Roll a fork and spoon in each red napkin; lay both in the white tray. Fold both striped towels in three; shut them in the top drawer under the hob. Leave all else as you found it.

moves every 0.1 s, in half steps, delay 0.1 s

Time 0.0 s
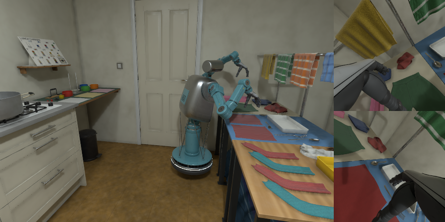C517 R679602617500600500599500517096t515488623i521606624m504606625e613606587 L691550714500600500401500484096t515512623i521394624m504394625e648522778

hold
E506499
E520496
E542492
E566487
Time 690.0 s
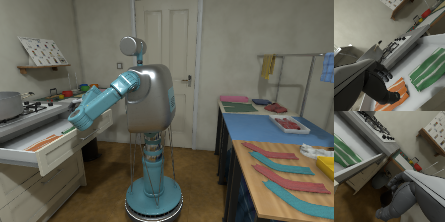C517 R372606665494600501402494518070t515505624i521589626m504589625e463554695 L351596544470595506594531483042t515482625i521424626m504425625e395580467

hold
hold
hold
hold
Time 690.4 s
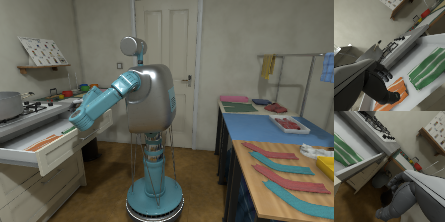C517 R372607665494600501402494518070t515505624i521589626m504589625e464554695 L351596544470595506594530483042t515482625i521424626m504425625e395580467

hold
L506504499501500504500
L514506497502500508500
L521510493503500514500
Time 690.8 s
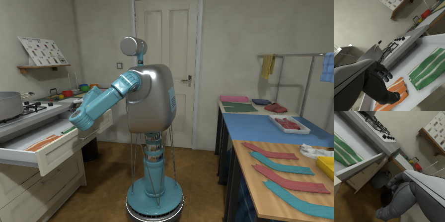C517 R372607665494600501402494518070t515505624i521589626m504589625e464554695 L351596544469595506593532483042t515482625i521424626m504425625e395580467

L525512493502500518500
L529516494502500520500
L533516493505500522500
L537518492505500523500
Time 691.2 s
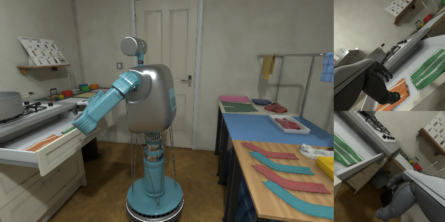C517 R373607665494600501402494518070t515505624i521589626m504589625e464554695 L356599543458590508589543484042t515482625i521424626m504425625e401583464

L535518493503500524500
L535518493503500524500
L537516492505500523500e534512485
L539516492505500523500
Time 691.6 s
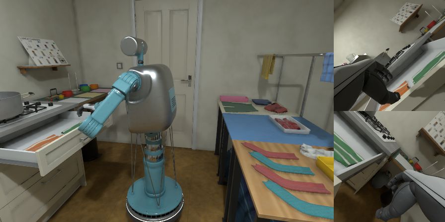C517 R373607665494600501402494518070t515505624i521589626m504589625e464554695 L363602542443581510580558485042t515482625i521424626m504425625e409588460

L539518490503498522500
L537518490503498522500
L535516493505500523500
L533514493505500523500
